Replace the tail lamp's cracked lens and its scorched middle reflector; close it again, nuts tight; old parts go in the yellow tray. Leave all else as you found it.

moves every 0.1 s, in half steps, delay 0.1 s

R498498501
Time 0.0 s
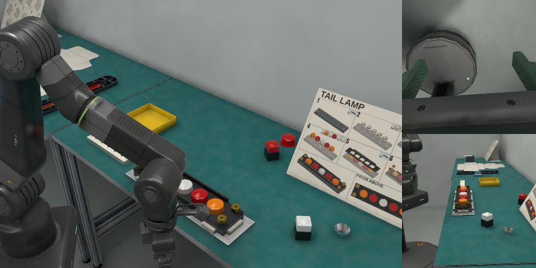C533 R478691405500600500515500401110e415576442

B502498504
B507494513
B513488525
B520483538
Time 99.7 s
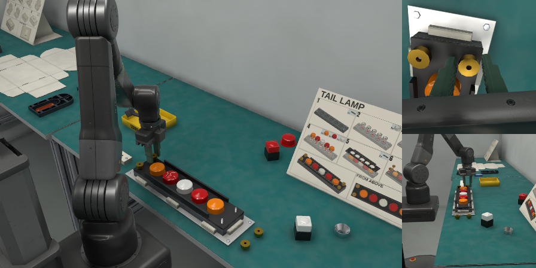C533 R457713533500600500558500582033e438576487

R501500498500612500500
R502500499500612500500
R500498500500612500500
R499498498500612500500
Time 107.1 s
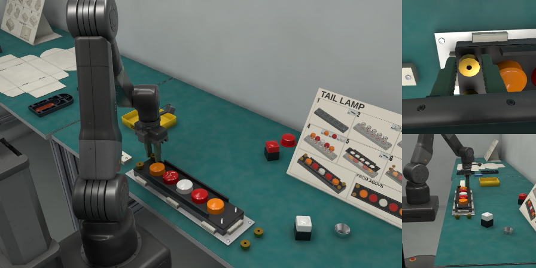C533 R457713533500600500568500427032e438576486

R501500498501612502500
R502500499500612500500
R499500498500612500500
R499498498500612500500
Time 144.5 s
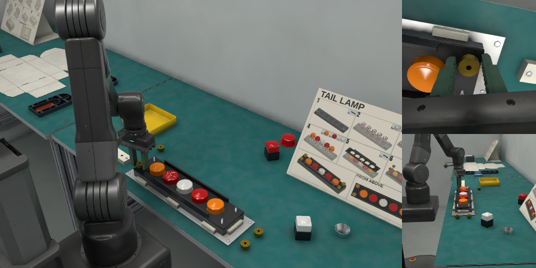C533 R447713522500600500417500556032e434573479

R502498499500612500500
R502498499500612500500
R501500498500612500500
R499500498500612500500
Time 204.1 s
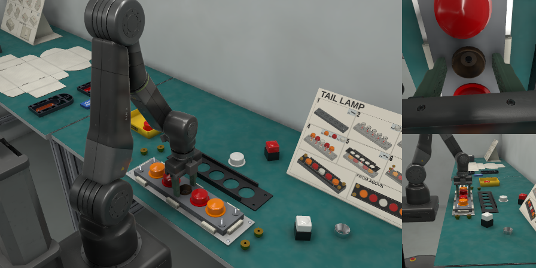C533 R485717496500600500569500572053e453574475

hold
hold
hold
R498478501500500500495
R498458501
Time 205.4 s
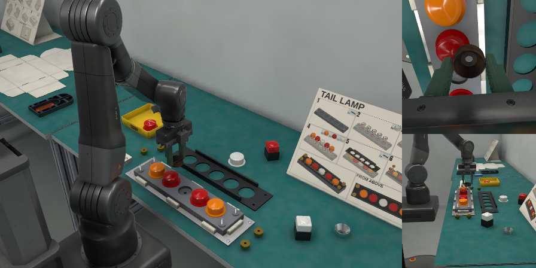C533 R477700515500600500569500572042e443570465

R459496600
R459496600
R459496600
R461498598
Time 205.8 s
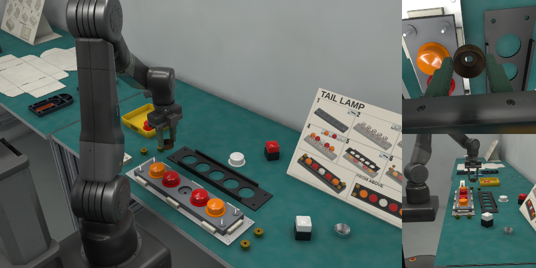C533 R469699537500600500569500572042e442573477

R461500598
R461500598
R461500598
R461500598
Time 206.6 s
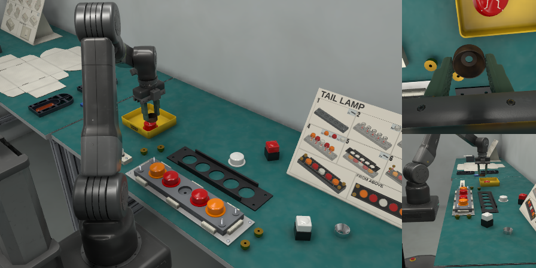C533 R451700580500600499569500572042e436586505

R460506596
R461512594
R464518589
R469522577
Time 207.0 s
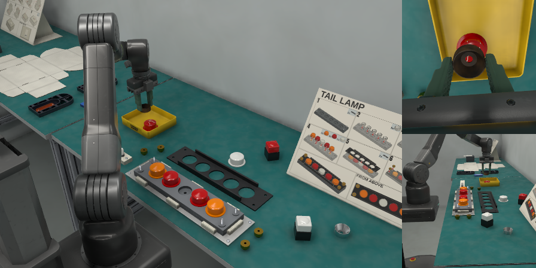C533 R442703604500600499570500572042e431600523

R477524552
R489522528
R496512509
hold
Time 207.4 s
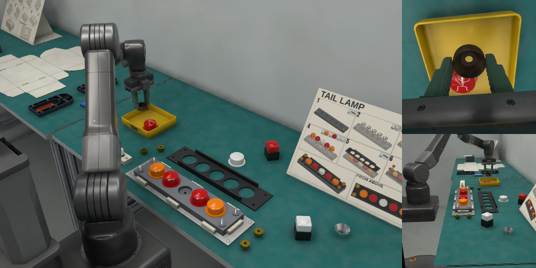C533 R439707612500600500569500572042e429607529

R499498498
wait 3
R501496496
hold
R501496496
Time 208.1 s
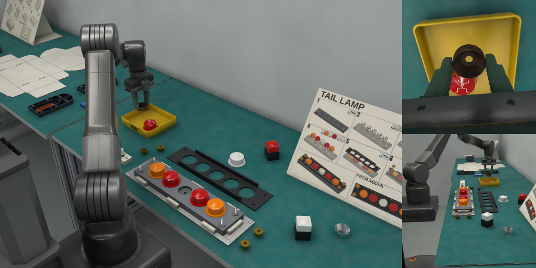C533 R439708612500600500569500572042e429607529

hold
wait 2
R501522496
R503544495
R503556497
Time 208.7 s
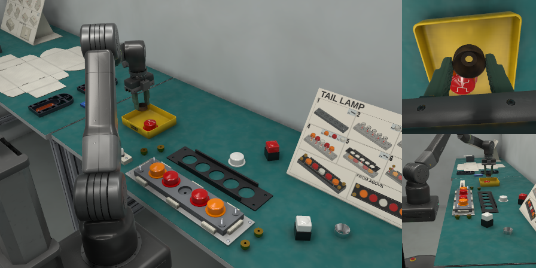C533 R439709612500600500569500572042e429608529

R501550498
R501536496
R499518498500500500513
R499506498
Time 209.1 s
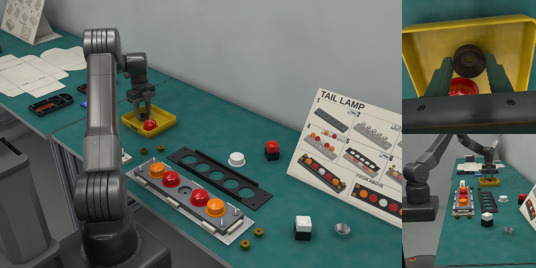C533 R439720611500600500569500572042e429612533

hold
hold
hold
hold
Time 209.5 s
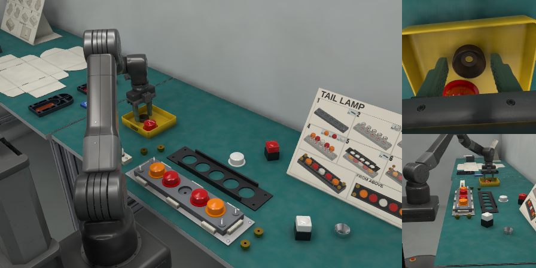C533 R439721611500600500569500572055e429613533

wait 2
R501486498
R505472495500500500504
R519456478
R537446461
R557450443
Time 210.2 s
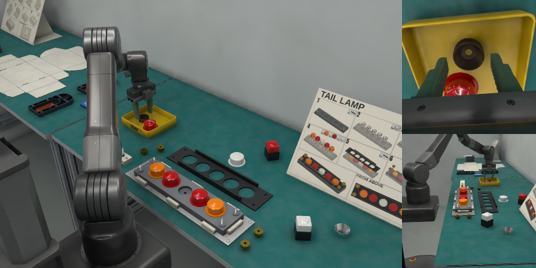C533 R441716610500600500569500572055e430610531

R568462430
R576472423
R578478421
R578484421
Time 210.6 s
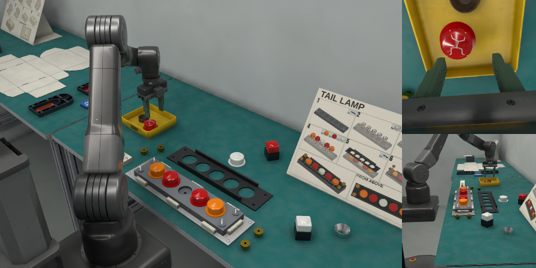C533 R455708596500600500569500572059e437598520

R578486421
R578488421
R578490421
R580492420
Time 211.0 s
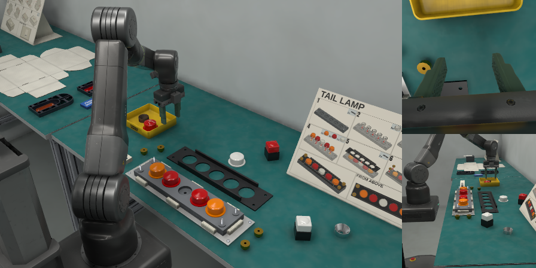C533 R471705579499600500569500572059e445590510

R580492420
R578492421
R578494421
R578496421
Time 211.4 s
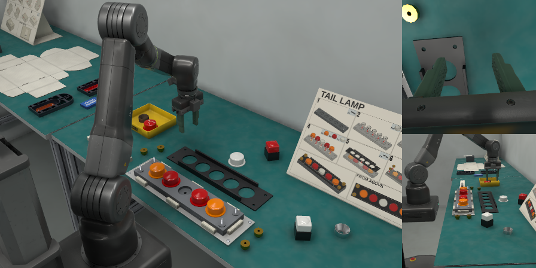C533 R489703563499600500569501572059e453585501

R578496421
R578496421
R580498420
R580498420
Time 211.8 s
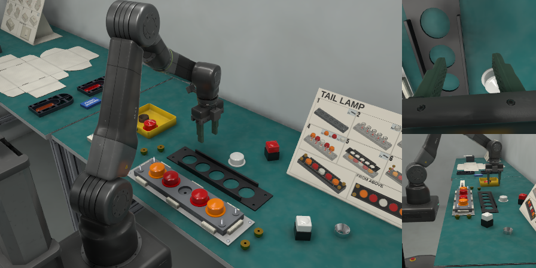C533 R505703546499600500569501572059e460583493

R578498421
R576498421
R578500423
R578500423
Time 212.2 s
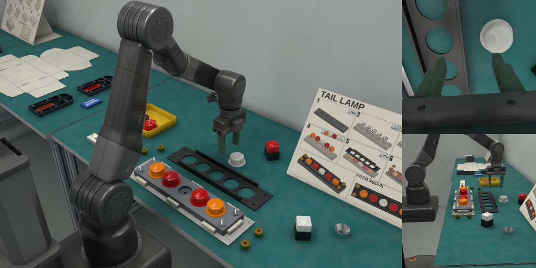C533 R523703529499600500569501572059e468582487

R578500421
R576500421
R578500423
R578502423
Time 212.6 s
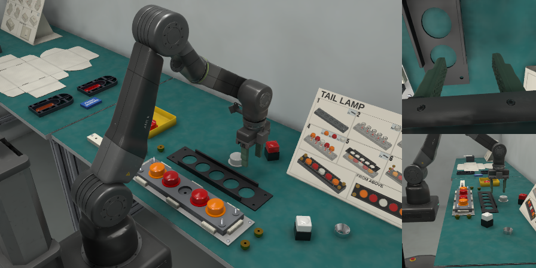C533 R540703512499600500569501572059e478583481

R576502421501500498500
R576502421
R576504423
R578506423
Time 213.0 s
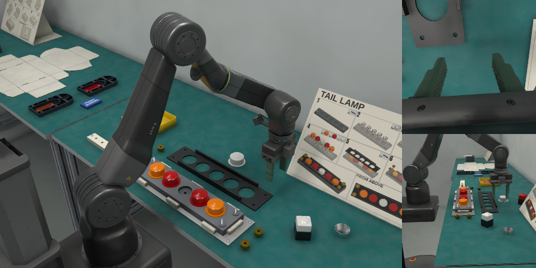C533 R559704493500600501569500572059e491588473

R578506423
R576506423
R576510423
R574514424
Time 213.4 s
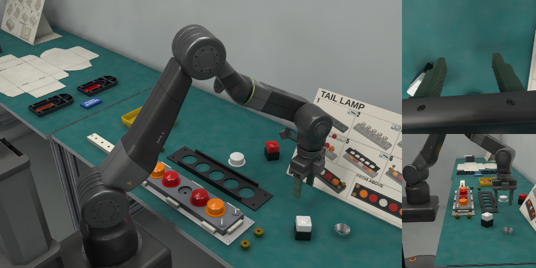C533 R576706477499600501569500572059e502594467

R574516424
R568520431
R560526440
R540530458
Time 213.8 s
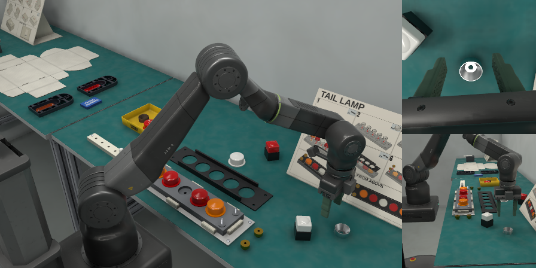C533 R590709463499600501569500572059e512601462

R520528476
R506516492
R499506498
hold
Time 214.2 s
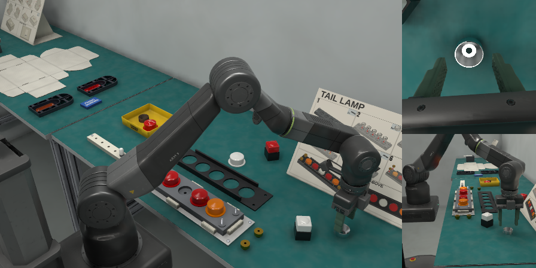C533 R596715456500600500569500572059e518607459

R498500501
hold
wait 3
R496498501
R494498502
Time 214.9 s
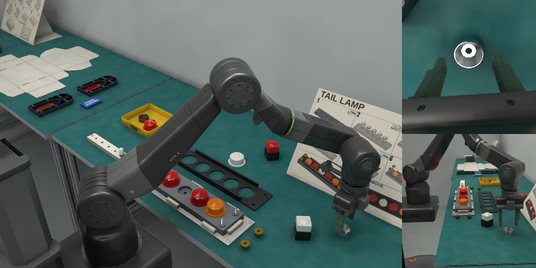C533 R597716456500600500569500572059e518607460

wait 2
R498498501
hold
R496506501
R496520501
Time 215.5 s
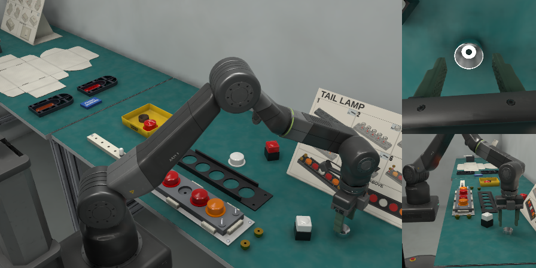C533 R596716457500600500569500572059e518607460

R498526501
R498522501
R498512501
R498506501
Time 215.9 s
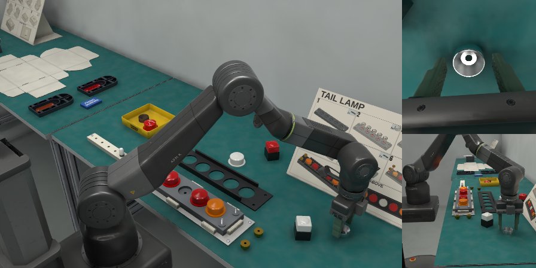C533 R596721457500600500569500572059e519609460

hold
hold
R498496499500500500480
hold
hold
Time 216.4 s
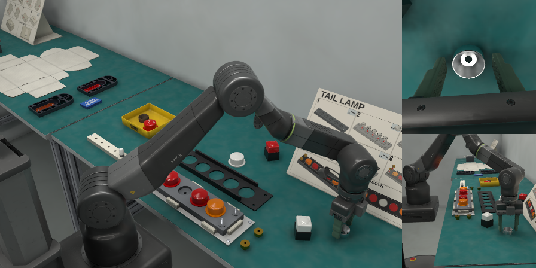C533 R596721457500600500569500572051e520610460

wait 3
R498498501500500500497
hold
hold
R496494501499500498495
R496486501
